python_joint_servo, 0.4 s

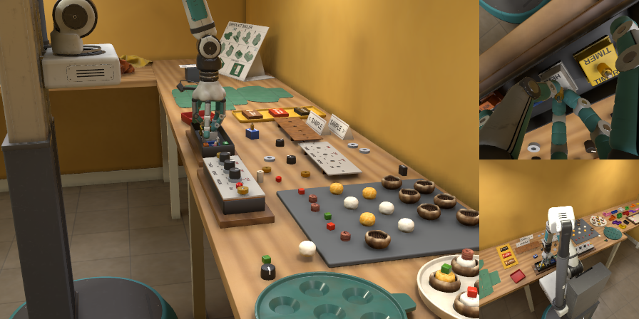R joints 2 32 131 4 17 -6, 434 -6 67, -1 2 -100, 100 1 -1, 7, tips 0 -11 147, 89 -29 145, 7 9 147, -7 9 147, -99 -32 141. Torso joints 772. Base. Camera 86 -1639 528, 25 91 -32, 96 -27 -1
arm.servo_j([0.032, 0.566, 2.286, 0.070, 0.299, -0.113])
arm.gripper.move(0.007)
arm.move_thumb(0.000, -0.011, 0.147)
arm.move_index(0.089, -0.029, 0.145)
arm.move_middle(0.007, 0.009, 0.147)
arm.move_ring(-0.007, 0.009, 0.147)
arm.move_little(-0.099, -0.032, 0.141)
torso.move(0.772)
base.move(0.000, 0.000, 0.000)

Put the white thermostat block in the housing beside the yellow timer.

arm.servo_j([0.033, 0.568, 2.286, 0.071, 0.296, -0.114])
arm.gripper.move(0.008)
arm.move_thumb(0.000, -0.012, 0.147)
arm.move_middle(0.007, 0.011, 0.147)
arm.move_ring(-0.007, 0.011, 0.147)
arm.move_little(-0.100, -0.032, 0.141)
